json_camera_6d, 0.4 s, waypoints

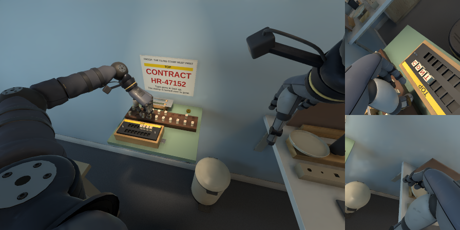R 227 13 311, 0 73 69, 52 -59 62, 96, tips 15 -12 123, 21 106 124, 4 106 125, -13 107 122, -28 104 102. L -135 0 668, -1 73 68, -91 -29 30, 10, tips 15 -29 124, 15 -66 126, 7 -43 74, -10 -40 66, -22 -39 59. Camera 1351, 0 -73 -69
{"right": {"position": [0.227, 0.013, 0.311], "rotation": [-0.854, -0.357, 0.378, 0.520, -0.586, 0.621], "gripper": 0.096, "thumb": [0.015, -0.012, 0.123], "index": [0.021, 0.106, 0.124], "middle": [0.004, 0.106, 0.125], "ring": [-0.013, 0.107, 0.122], "little": [-0.028, 0.104, 0.102]}, "left": {"position": [-0.135, 0.000, 0.668], "rotation": [-0.418, 0.618, -0.666, -0.909, -0.290, 0.301], "gripper": 0.010, "thumb": [0.015, -0.029, 0.124], "index": [0.015, -0.066, 0.126], "middle": [0.007, -0.043, 0.074], "ring": [-0.010, -0.040, 0.066], "little": [-0.022, -0.039, 0.059]}}

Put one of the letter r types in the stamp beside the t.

{"right": {"position": [0.227, 0.013, 0.311], "rotation": [-0.854, -0.358, 0.379, 0.521, -0.586, 0.620], "gripper": 0.096, "thumb": [0.015, -0.012, 0.123], "index": [0.021, 0.106, 0.124], "middle": [0.004, 0.106, 0.125], "ring": [-0.013, 0.107, 0.122], "little": [-0.028, 0.104, 0.102]}, "left": {"position": [-0.128, -0.015, 0.685], "rotation": [0.293, 0.655, -0.696, -0.956, 0.202, -0.212], "gripper": 0.010, "thumb": [0.015, -0.028, 0.124], "index": [0.015, -0.065, 0.126], "middle": [0.007, -0.043, 0.074], "ring": [-0.010, -0.040, 0.066], "little": [-0.022, -0.040, 0.059]}}
